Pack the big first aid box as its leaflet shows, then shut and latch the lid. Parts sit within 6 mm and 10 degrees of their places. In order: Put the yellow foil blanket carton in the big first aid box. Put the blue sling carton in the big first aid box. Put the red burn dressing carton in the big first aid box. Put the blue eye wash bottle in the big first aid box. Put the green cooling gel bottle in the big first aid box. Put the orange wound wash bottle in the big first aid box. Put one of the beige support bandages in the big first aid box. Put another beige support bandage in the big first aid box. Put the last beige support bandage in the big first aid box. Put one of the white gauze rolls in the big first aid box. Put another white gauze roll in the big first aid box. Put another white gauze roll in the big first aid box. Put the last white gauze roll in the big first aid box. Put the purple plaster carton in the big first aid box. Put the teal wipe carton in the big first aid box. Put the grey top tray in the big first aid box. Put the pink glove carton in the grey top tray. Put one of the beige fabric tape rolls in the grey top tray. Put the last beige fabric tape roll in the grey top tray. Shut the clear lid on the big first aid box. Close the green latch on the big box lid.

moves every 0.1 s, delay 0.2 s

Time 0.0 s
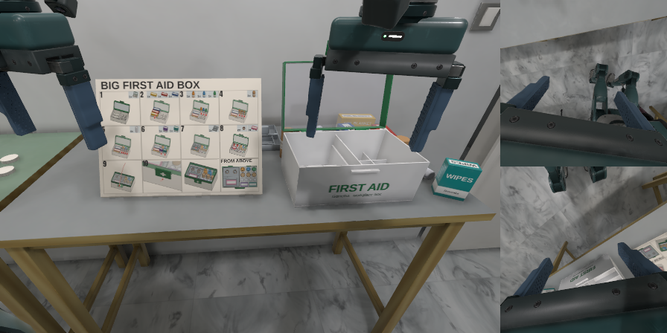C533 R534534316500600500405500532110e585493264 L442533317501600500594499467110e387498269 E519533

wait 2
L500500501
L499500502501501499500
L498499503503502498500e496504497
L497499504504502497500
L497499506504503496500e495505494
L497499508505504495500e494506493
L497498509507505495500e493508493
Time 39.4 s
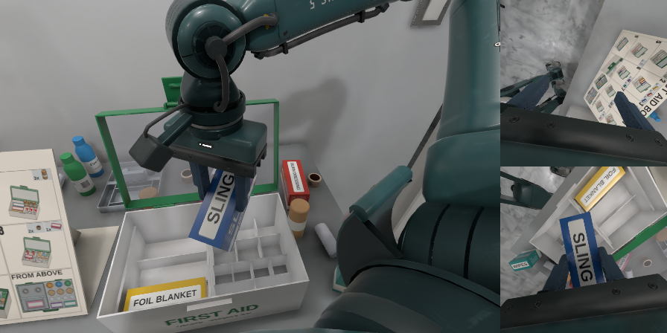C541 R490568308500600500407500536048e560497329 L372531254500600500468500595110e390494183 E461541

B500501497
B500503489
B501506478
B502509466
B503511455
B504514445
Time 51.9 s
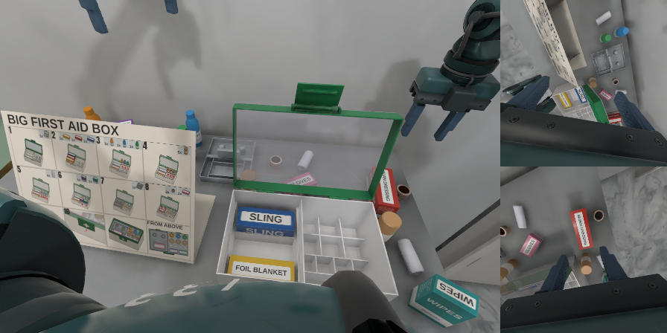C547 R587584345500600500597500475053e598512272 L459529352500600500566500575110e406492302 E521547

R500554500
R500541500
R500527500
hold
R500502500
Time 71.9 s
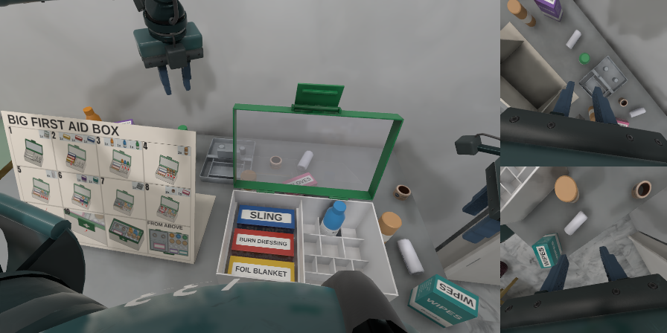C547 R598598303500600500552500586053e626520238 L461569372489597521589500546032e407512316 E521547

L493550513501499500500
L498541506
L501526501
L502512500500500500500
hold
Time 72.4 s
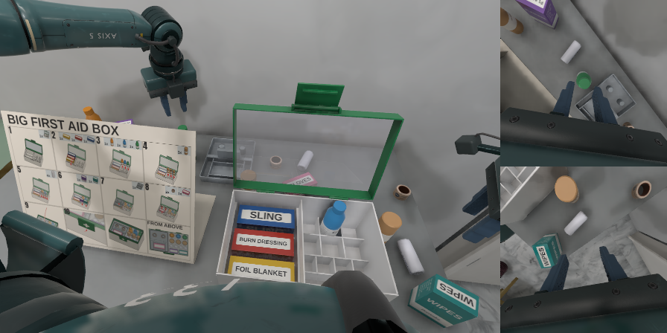C547 R598598304500600500552500586053e626520238 L452594385488597521587500550032e409523320 E521547

hold
hold
L502513501500500500510
L503527502
L503532501
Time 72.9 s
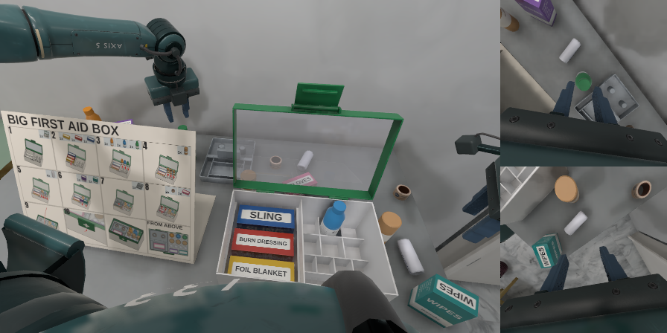C547 R598598304500600500552500586053e626520238 L452597385488597521587500550032e409524321 E521547

L501526500
L500514500
L500505500
hold
hold
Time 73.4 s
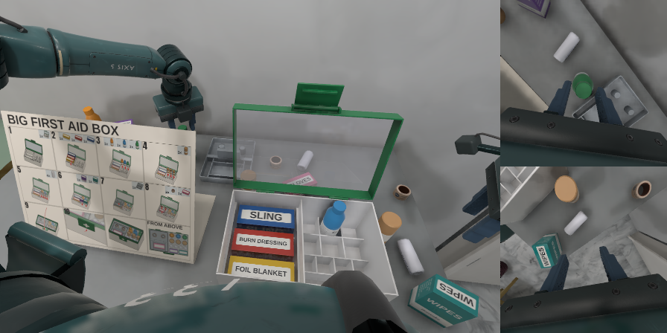C547 R598598304500600500552500586053e626520238 L453609386488597521587500550042e412529323 E521547

L500500500500500500495
hold
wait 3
L500500500500500500495
hold
L500500500500500500495
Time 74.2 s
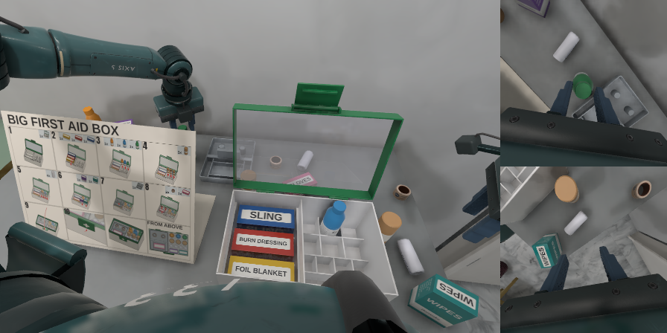C547 R598598304500600500552500586053e626520238 L453609386488597521587500550037e412529323 E521547

hold
L500500500500500500495
hold
hold
L500498500
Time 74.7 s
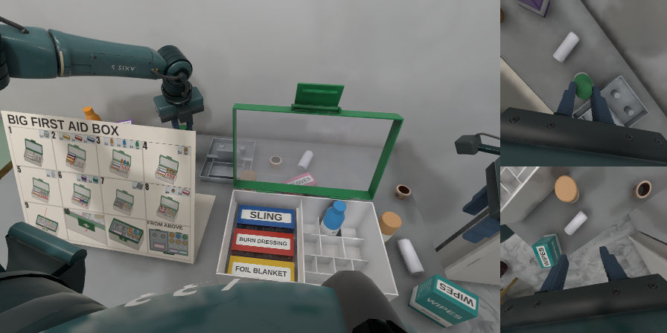C547 R598598304500600500552500586053e626520238 L453609386488597521587500550025e412529323 E521547

L500487500500500500495
L500472500e497485496
L500457500
L500446500
L500440500
L500438500
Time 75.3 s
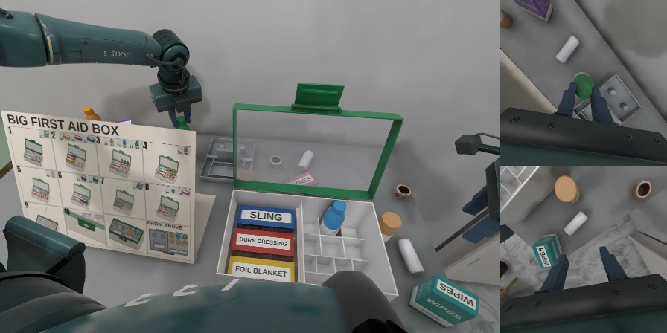C547 R598598304500600500552500586053e626520238 L453599386488597521587500550025e411524322 E521547

L500437501500499500500
L501436500
L502438498500501500500e506476494
L504439494500504500500
L513447481500507500500
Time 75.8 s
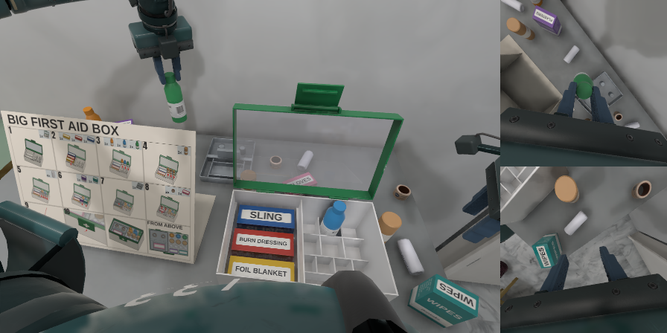C547 R598598304500600500552500586053e626520238 L453567386488597521586500550025e410514318 E521547

L522459467499510500500
L530468458499511500500
L533473455498510500500
L536477455498510500500e506484494
L539480455499510499500e509482495
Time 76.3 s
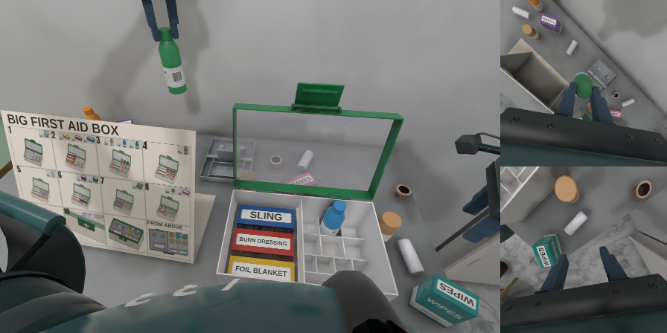C547 R598598304500600500552500586053e626520238 L460543376491597521592500539025e410504314 E521547

L542483454499510499500e513482496
L544485455499510499500
L546488458499510500500
L548491459499511500500
L550495461499511499500e531483501
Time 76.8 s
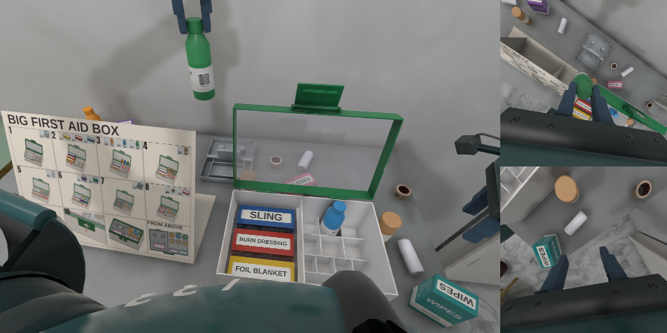C547 R598598304500600500552500586053e626520238 L481531349496598521598500520025e416496312 E521547

L551498463500511499500e535484500
L554501466500511499500e540486500
L556505468500512499500e544490501
L556509473500512499500e546493501
L557513476500512499500e549497501
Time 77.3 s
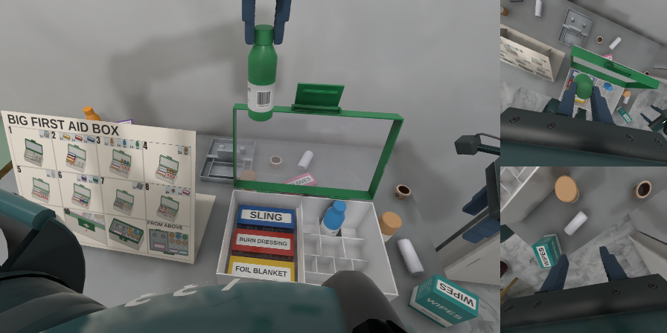C547 R598598304500600500552500586053e626520238 L507529329500598521600500500025e434487312 E521547

L558517481500513499500e550502501
L557522485501513499500e550507500
L555527491501513499500e549512501
L553532495501514499500e546517501
L547539501501514499500
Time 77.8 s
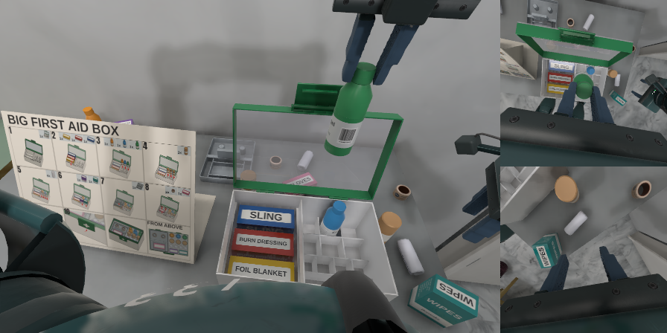C547 R598598304500600500552500586053e626520238 L537536317505598520598499478025e459487312 E521547

L540546504502514499500
L525552505502510499500
L510556503501506500500
L501550502
L499536501
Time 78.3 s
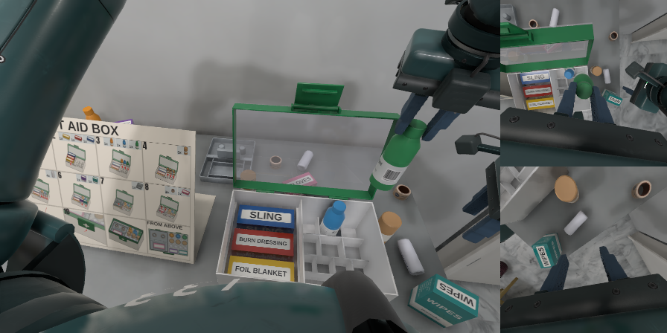C547 R598598304500600500552500586053e626520238 L559557316511597520590499457025e478498314 E521547

L499520501e502505502
hold
hold
hold
hold
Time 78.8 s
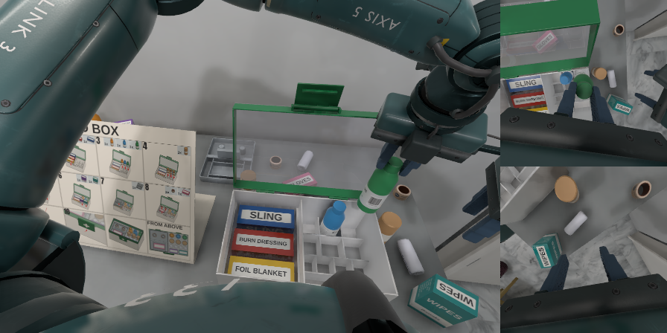C547 R598598304500600500552500586053e626520238 L559574316511597520589499455025e481504317 E521547

hold
L500510499
L500521498
L500533498
L500539499
L500541500
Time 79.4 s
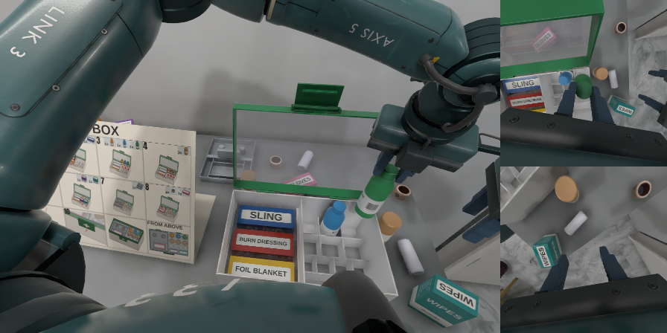C547 R598598304500600500552500586053e626520238 L559579316511597521589499455025e481506317 E521547

L500537500
L499530500
L499524500500501499500
L500520500
L500520499
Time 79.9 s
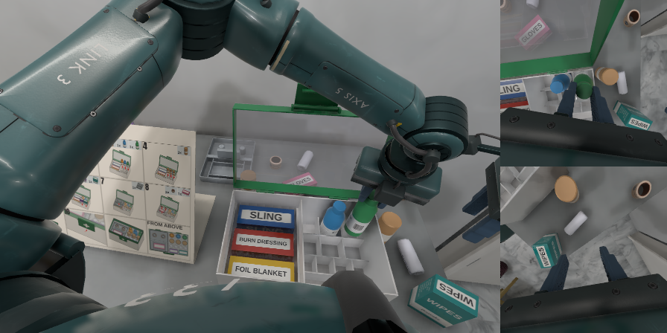C547 R598598304500600500552500586053e626520238 L559598316511597521589499455025e485515319 E521547

L500518499e507507498
L500517499
L500509500
hold
hold
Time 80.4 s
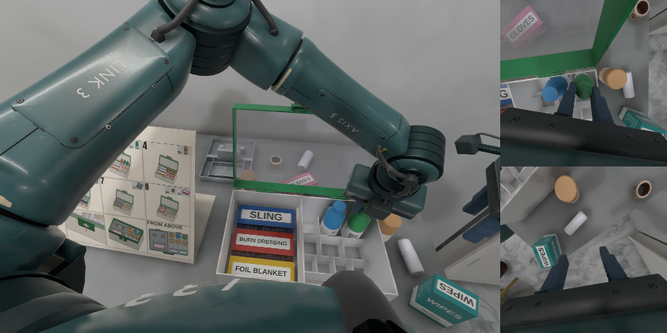C547 R598598304500600500552500586053e626520238 L559608316512597521589499455025e487520319 E521547

L500500500500500500510
L500500500500500500507
hold
L500501499
L500499499
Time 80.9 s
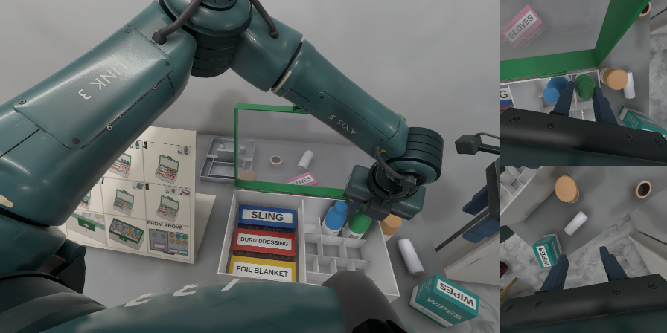C547 R598598304500600500552500586053e626520238 L559608316512597521589499455032e487520319 E521547

L499492498
L498482496
L498470497
L499462499500499500500
L494452500501496501500
L487446498501492502500
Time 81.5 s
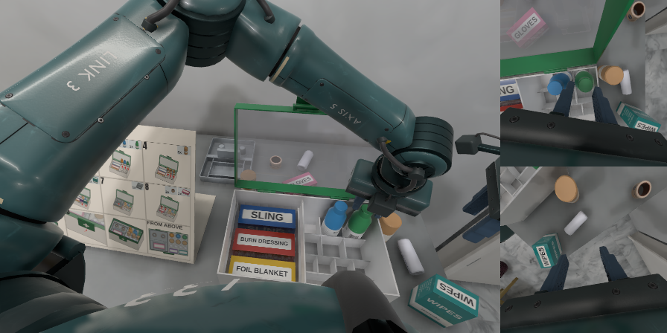C547 R598598304500600500552500586053e626520238 L559601314512597521589498454032e486516319 E521547

L474448498501489502500
L462454498501488501500
L453461501501488501500e459469498
L447465504501488501500e454472497
L444472508501488502500e450479498
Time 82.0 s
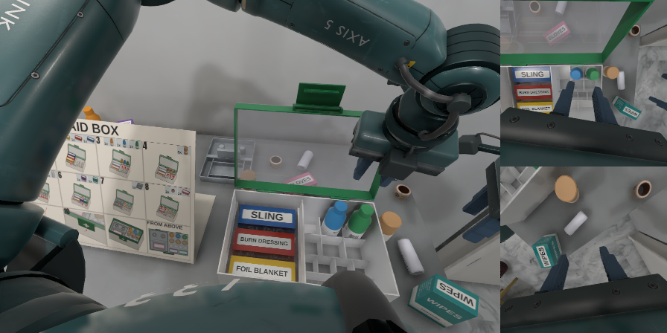C547 R598598304500600500552500586053e626520238 L549576314507597524594501467032e475501318 E521547

L442478512501488502500e448485498
L441484516502489502500
L440488519502489501500
L440493522502489501500
L440497525502490501500e444507493
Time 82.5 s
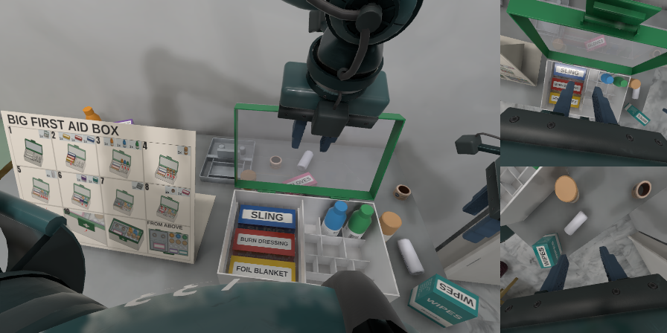C547 R598598304500600500552500586053e626520238 L520562319500596528599503487032e448491316 E521547

L442501526502491502500e447511491
L442504528502491502500e449516490
L443507530502491501500e450521489
L444509531502491501500e453524488
L446512532502492501500e457527487
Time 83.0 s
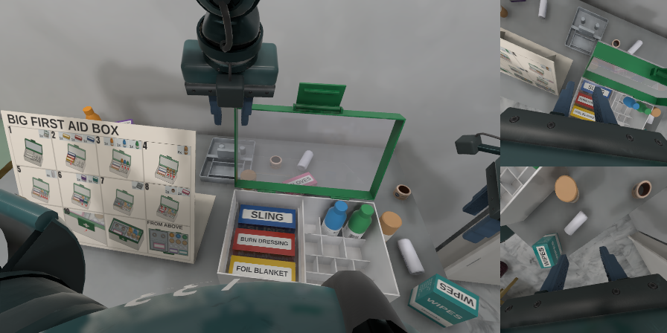C547 R598598304500600500552500586053e626520238 L489560332494595531600505505032e419495313 E521547

L448514532502492501500e461533489
L448515534503493501500e464538489
L447517535503493501500e469539488
L448518535502493501500e474535487
L449519535502493501500
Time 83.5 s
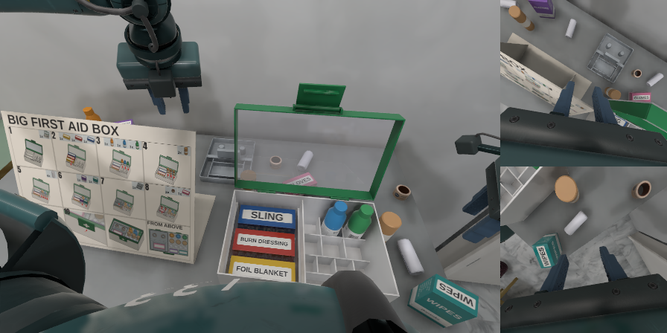C547 R598598304500600500552500586053e626520238 L462566349489594533598504519032e396511307 E521547

L450520536503494501500
L450521537503494501500
L451521537503494501500
L451521536502494501500
L450521536502494500500
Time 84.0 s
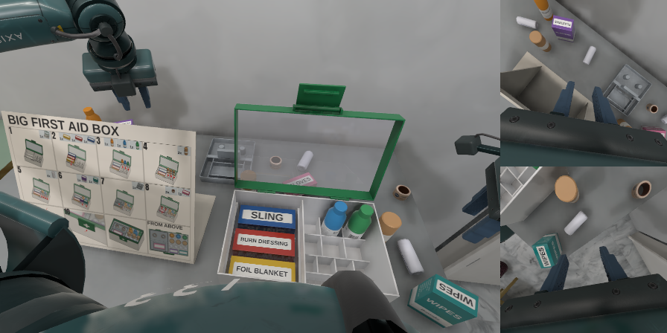C547 R598598304500600500552500586053e626520238 L436576367485592535595504531032e386526300 E521547

L451520536503495500500
L450520536503495501500
L450520537503495501500
L449520537503495501500
L449519535503496501500
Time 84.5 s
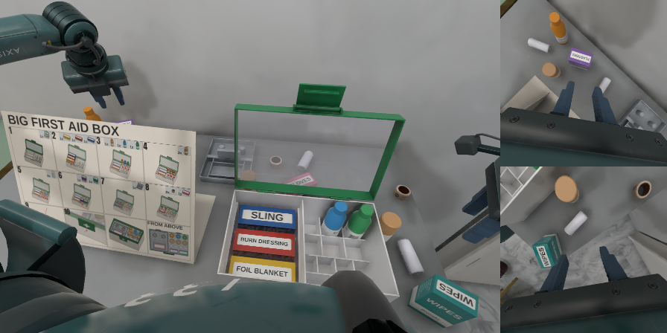C547 R598598304500600500552500586053e626520238 L411586386482591537591502541032e385530300 E521547

L449516534502496500500
L451513532502496500500
L458510526503497501500
L468507519502498501500
L482503511502499501500
